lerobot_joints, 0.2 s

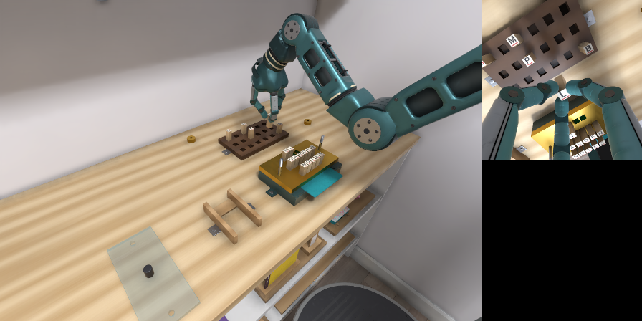R joints -3 29 97 12 -92 150, 571 30 913, 2 -15 -99, -82 -56 7, 13, tips 0 -14 152, 13 7 152, -14 8 152. Torso joints 664. Base. Camera 95 487 1261, 62 -47 -63, -58 -81 2
{"j1.pos": -3.5, "j2.pos": 29.4, "j3.pos": 97.3, "j4.pos": 12.1, "j5.pos": -92.0, "j6.pos": 150.3, "grip.pos": 9, "thumb_x.pos": 0.0, "thumb_y.pos": -13.8, "thumb_z.pos": 152.3, "index_x.pos": 13.0, "index_y.pos": 7.5, "index_z.pos": 152.1, "middle_x.pos": -13.6, "middle_y.pos": 7.9, "middle_z.pos": 152.4, "t1.pos": 664.4, "forward.pos": 0.0, "left.pos": 0.0, "turn_left.pos": 0.0}

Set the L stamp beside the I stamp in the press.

{"j1.pos": -4.7, "j2.pos": 24.7, "j3.pos": 109.6, "j4.pos": 11.5, "j5.pos": -99.7, "j6.pos": 152.8, "grip.pos": 0, "thumb_x.pos": 0.0, "thumb_y.pos": -8.7, "thumb_z.pos": 149.9, "index_x.pos": 6.0, "index_y.pos": 3.5, "index_z.pos": 148.9, "middle_x.pos": -5.3, "middle_y.pos": 3.3, "middle_z.pos": 148.3, "t1.pos": 664.3, "forward.pos": 0.0, "left.pos": 0.0, "turn_left.pos": 0.0}
